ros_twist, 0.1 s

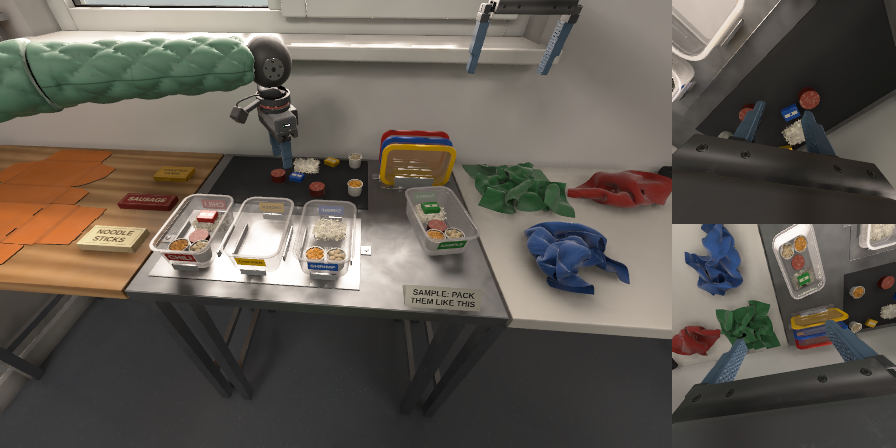R 710 -244 1138, 0 0 -100, 0 100 0, 110. L 748 187 923, 7 2 -100, 80 59 7, 52. Head 5 42. Camera 145 6 1268, 73 6 -68, 8 -100 0

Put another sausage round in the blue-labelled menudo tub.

right_twist: {linear: {x: 0.000, y: 0.000, z: 0.000}, angular: {x: 0.00, y: 0.00, z: 0.00}}
right_gripper: {position: 0.110}
left_twist: {linear: {x: 0.124, y: 0.076, z: -0.108}, angular: {x: -0.14, y: 0.22, z: 0.31}}
left_gripper: {position: 0.052}
head: {pan: 0.00, tilt: 0.00}
